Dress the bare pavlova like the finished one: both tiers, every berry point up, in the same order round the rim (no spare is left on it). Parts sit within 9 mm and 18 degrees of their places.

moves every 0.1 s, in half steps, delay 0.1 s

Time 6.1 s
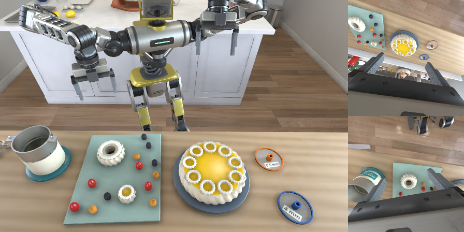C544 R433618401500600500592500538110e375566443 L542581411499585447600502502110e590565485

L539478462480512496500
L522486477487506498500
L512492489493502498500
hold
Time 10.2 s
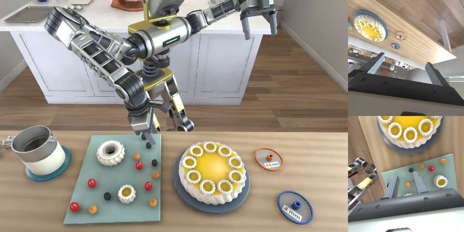C544 R487633361526597498491500400038e421556406 L585577441523579443593500537110e592566534

R504530456496590493500e520492498
R501530456495590491500e518502490
R502530458493590493500e539490492
R502528463493580495500e556484493
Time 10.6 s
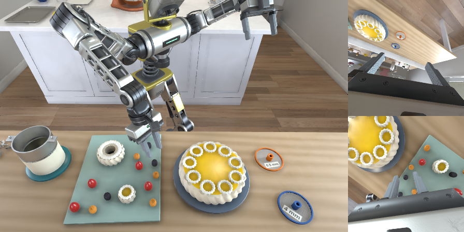C544 R488641350521594474424500435038e429553405 L585577441523579443593500537110e592566534

R501524472493566495500e549490491
R498516480496546496500e527500491
R498510489497526497500e512506492
R500504494499512499500e504504496
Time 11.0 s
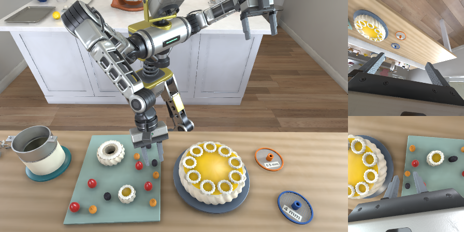C544 R488645345513593465406500467038e436552403 L585577441523579443593500537110e592566534

R500500500500504500500
hold
hold
R500528500e497518484
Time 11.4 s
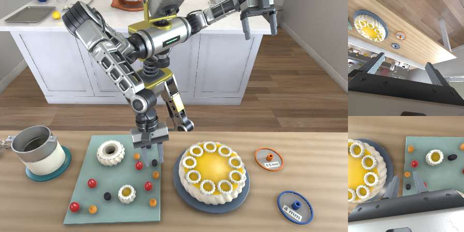C544 R488645345512593465405500468038e436552403 L585577441523579443593500537110e592566534

R501554501e494536470
R503564503e495544467
R504558502e494544470
R501548501e501532477
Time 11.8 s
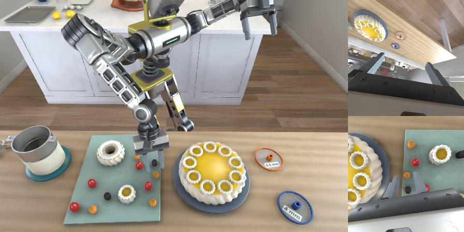C544 R488656345512593465405500468038e435559398 L585577441523579443593500537110e592566534

R500538500e509518486
R500526500e512510492
R500518500e509506495
R500510500e504504496
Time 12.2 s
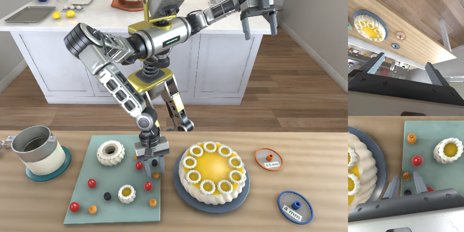C544 R488664345512593465405500468038e437564394 L585577441523579443593500537110e592566534

R500506500
hold
hold
R500500500500500500482
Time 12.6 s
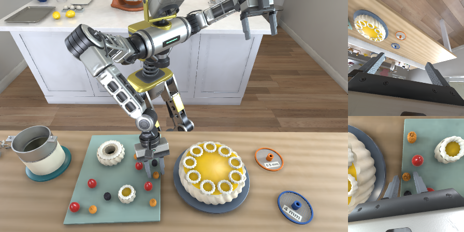C544 R488665345512593465405500468038e438565394 L585577441523579443593500537110e592566534

hold
hold
hold
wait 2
R500486500
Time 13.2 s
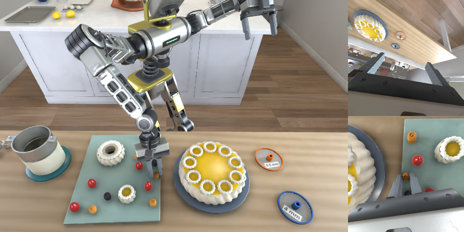C544 R488665345512593465405500468021e438564394 L585577441523579443593500537110e592566534

R500472500499500501500
R504456502499498501500
R514444504500496500500
R539438508500490500500
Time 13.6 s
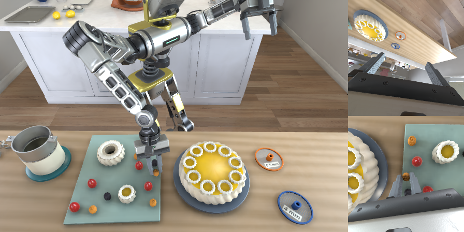C544 R489659346512593464405500468021e436562396 L585577441523579443593500537110e592566534

R566438513500482500500e507494502
R581446518500478500500e517504492
R584456518500478500500e527510489
R580466517500482500500e532512487
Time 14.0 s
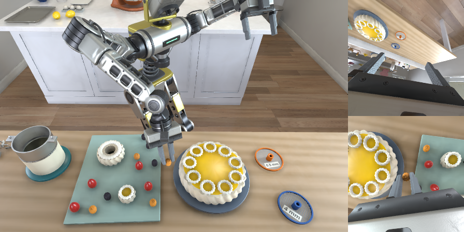C544 R501646348516593466410500457021e437560396 L585577441523579443593500537110e592566534

R567474515500486500500e529512487
R548486511500490500500e523510490
R531496507501494499500e516510491
R515500502e507506496
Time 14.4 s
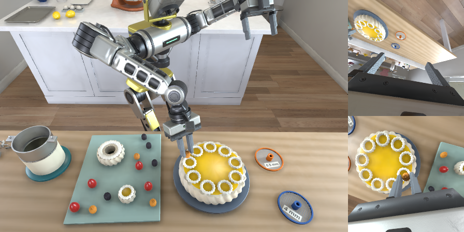C544 R516640351519593468415499447021e443563394 L585577441523579443593500537110e592566534

R504500499e501502499
Re500502500
hold
R500504500
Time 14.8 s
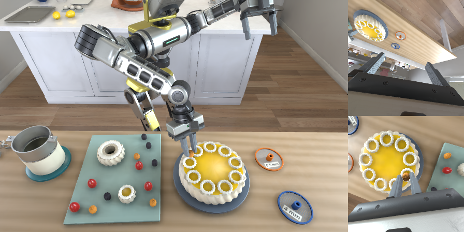C544 R518640352520593469416500446021e444564393 L585577441523579443593500537110e592566534

R500518500
R500536500
R500540500
R500536500
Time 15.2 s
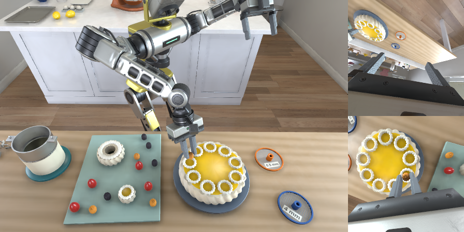C544 R518644352520593469416500446021e445565393 L585577441523579443593500537110e592567534

R500528500
R500518500499498499500
R500512500
R500508500500500500517
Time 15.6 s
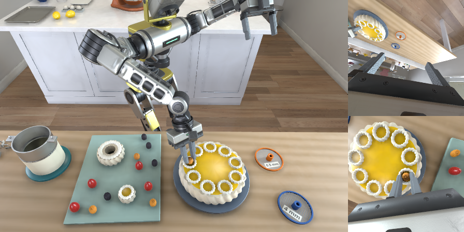C544 R518651352521592468416500445021e447567391 L585577441523579443593500537110e592567534

hold
hold
hold
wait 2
R500488500
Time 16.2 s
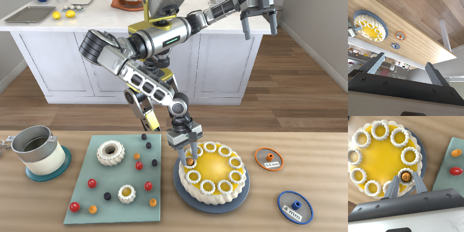C544 R518651352521593468416500445038e447567391 L585577441523579443593500537110e592567534

R499474501500502500500
R493460498
R485456492500504500500
R459470478500510500500
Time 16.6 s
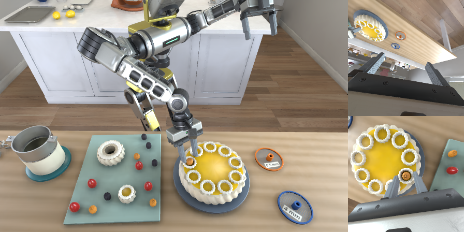C544 R517645351520593468416500446038e444564393 L585577441523579443593500537110e592567534

R431492465501516501500
R420514459501520501500e445520499
R420524459500522500500
R421528461500522500500
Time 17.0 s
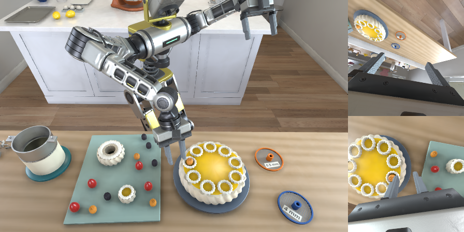C544 R505643345516593467410500456038e435566393 L585577441523579443593500537110e592567534

R424528464500520500500
R432528467500518500500
R445526472499514501500
R463522480499510501500
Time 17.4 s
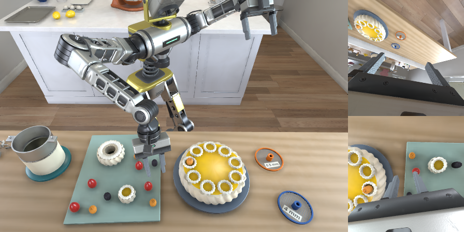C544 R486650336511593465404500471038e425572393 L585577441523579443593500537110e592567534

R477518489500506500500
R488510495
hold
hold
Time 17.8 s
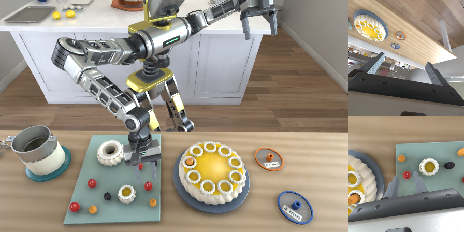C544 R482653334510593464403500475038e423574393 L585577441523579443593500537110e592567534

hold
R503522500
R501540499499500501500
R501542499
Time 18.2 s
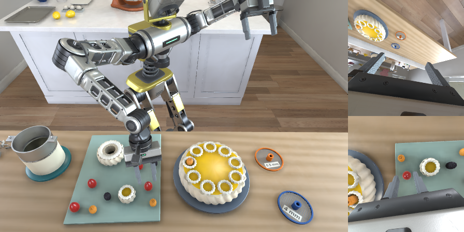C544 R482657334509593464403500475038e424574393 L585577441523579443593500537110e592566534

R500536500
R500526500
R500518500
R500512500
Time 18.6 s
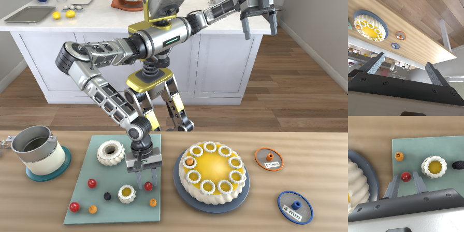C544 R482664334509593463403499475038e427576391 L585577441523579443593500537110e592566534

R500506500
hold
hold
R500500500500500500489
hold
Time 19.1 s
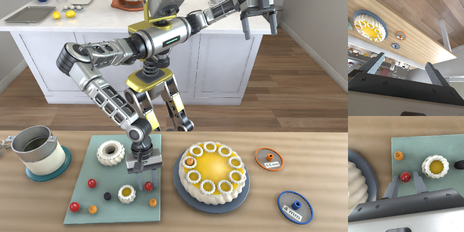C544 R482665334509593463403500475038e427577391 L585577441523579443593500537110e592567534

hold
hold
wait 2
R500488500
R501474501501500499500
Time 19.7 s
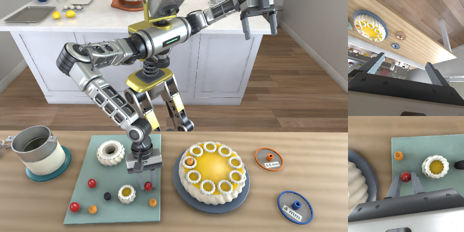C544 R482665334509593463403500475028e427576391 L585577441523579443593500537110e592567534

R504458502
R513448502500496500500
R538444503500490500500
R563444505500486500500
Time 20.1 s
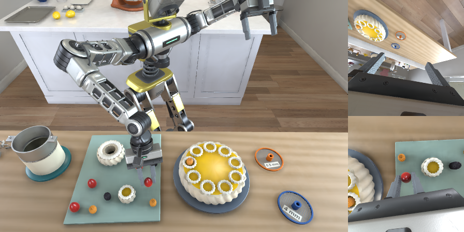C544 R483656334510593464404500474028e425574392 L585577441523579443593500537110e592567534

R577454508501484501500
R584462510500482500500
R587468510500480500500
R587470510500480500500
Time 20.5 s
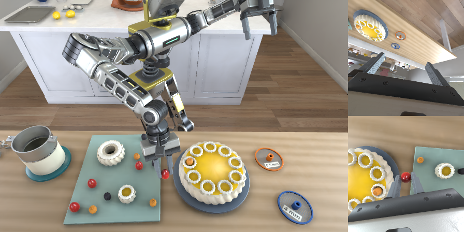C544 R502645336515593466408500460028e439568391 L585577441523579443593500537110e592566534

R579476507500484500500
R565482506500488500500
R545492505500492500500
R530498503499496499500
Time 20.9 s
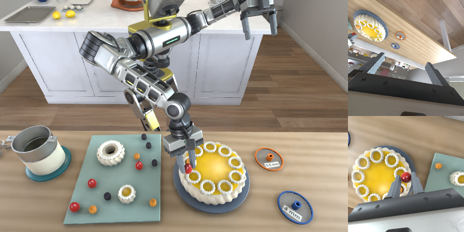C544 R517640337518593468413500451028e448567391 L585577441523579443593500537110e592566534

R515500502500498497500
hold
hold
hold
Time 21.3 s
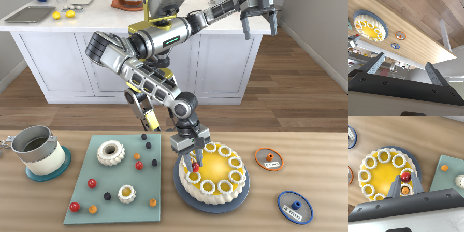C544 R521640338519593468414501449028e451568391 L585577441523579443593500537110e592566534

hold
R499500499
hold
R499500499
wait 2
R500518500499500501500
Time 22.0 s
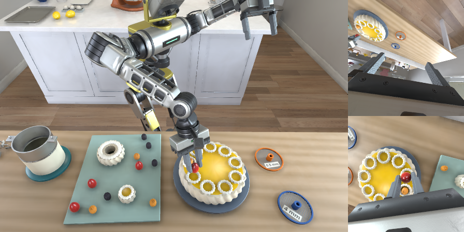C544 R521640338519593468414501449028e451568391 L585577441523579443593500537110e592567534

R501536499
R501540499e508518490
R501534499e503516492
R500526500e503512494
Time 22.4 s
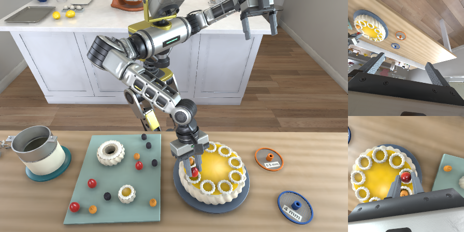C544 R521647337519593468414500449028e452570390 L585577441523579443593500537110e592566534

R500520500
R500512500
R500506500500500500510
hold
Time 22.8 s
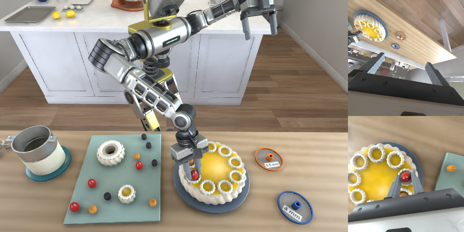C544 R521651337519593468414500449028e453572389 L585577441523579443593500537110e592567534

R500502500
hold
hold
hold
R500488500
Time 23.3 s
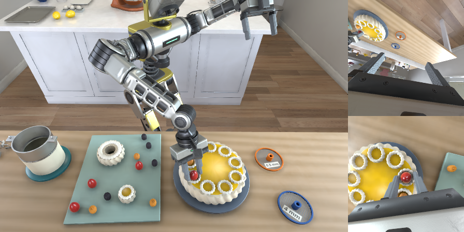C544 R521651337519593468414500449038e453572389 L585577441523579443593500537110e592566534

R499474501
R496458504
R484454509500502500500
R459470523500506500500
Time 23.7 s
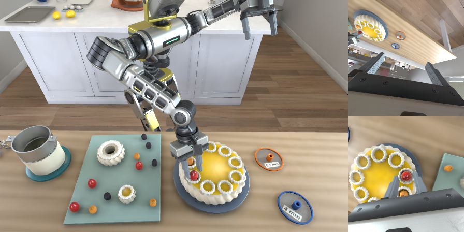C544 R520646338519593468414500449038e452570390 L585577441523579443593500537110e592566534

R432494538500510500500
R421512544500512500500
R421524544500512500500e426500513
R423530543501512501500e429508513
